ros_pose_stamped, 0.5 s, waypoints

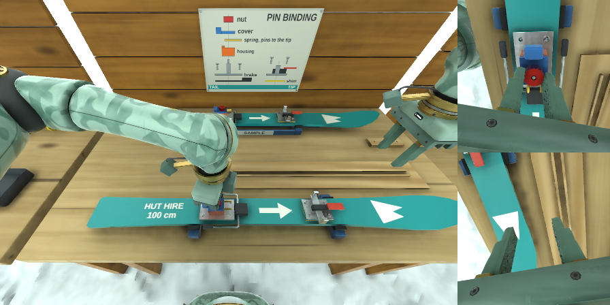R 424 -388 196, 0 0 -100, 100 -1 0, 46. L 347 30 109, -1 0 -100, 97 -26 -1, 23. Base. Head 0 49. Camera 153 -1 506, 66 0 -75, 0 -100 0
right_pose: {position: {x: 0.4243, y: -0.3880, z: 0.1962}, orientation: {x: -0.709, y: -0.705, z: 0.000, w: 0.003}}
right_gripper: {position: 0.0461}
left_pose: {position: {x: 0.3467, y: 0.0304, z: 0.1091}, orientation: {x: -0.793, y: -0.610, z: 0.003, w: 0.001}}
left_gripper: {position: 0.0233}
base: {forward: 0.0000, left: 0.0000, turn_left: 0.000}
head: {pan: 0.001, tilt: 0.850}

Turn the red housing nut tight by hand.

right_pose: {position: {x: 0.4248, y: -0.3877, z: 0.1959}, orientation: {x: -0.709, y: -0.705, z: 0.000, w: 0.003}}
left_pose: {position: {x: 0.3489, y: 0.0316, z: 0.1088}, orientation: {x: -0.998, y: -0.066, z: -0.001, w: 0.000}}
left_gripper: {position: 0.0184}
base: {forward: 0.0001, left: -0.0001, turn_left: 0.000}
